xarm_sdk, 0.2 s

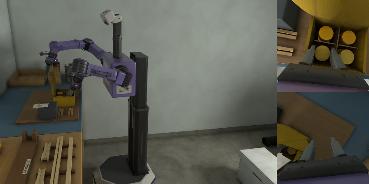R 533 -254 191, 30 20 -93, 56 -83 0, 48. L 407 -30 78, 52 -5 -86, -9 -100 0, 48. Base. Camera 463 1765 741, -29 -89 -34, -95 30 2
right.set_servo_cartesian([533.0, -254.3, 191.5, -179.9, -21.1, 34.1])
right.set_gripper_position(438)
left.set_servo_cartesian([406.7, -30.4, 78.3, 179.9, -31.2, -5.1])
left.set_gripper_position(438)
base.move(0.0, 0.0, 0.0)

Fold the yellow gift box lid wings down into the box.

right.set_servo_cartesian([532.9, -254.3, 191.6, -179.9, -21.1, 34.1])
left.set_servo_cartesian([406.9, -30.5, 108.1, 179.9, -31.2, -5.1])
